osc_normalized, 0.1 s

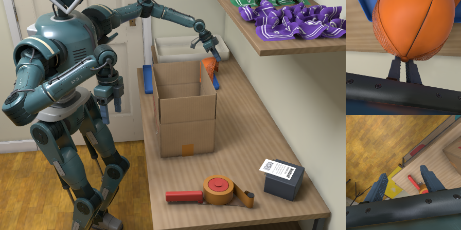R 411 -312 1128, 1 0 -100, -1 100 0, 70. L 481 674 936, 50 12 -86, -23 97 0, 12. Base. Camera 1046 -1282 1828, -34 78 -53, 92 39 -1

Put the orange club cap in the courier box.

[0.000, 0.000, 0.000, 0.000, 0.000, 0.000, -0.27, -0.014, -0.011, 0.067, 0.007, -0.008, 0.012, 0.84, 0.000, 0.000, 0.000]
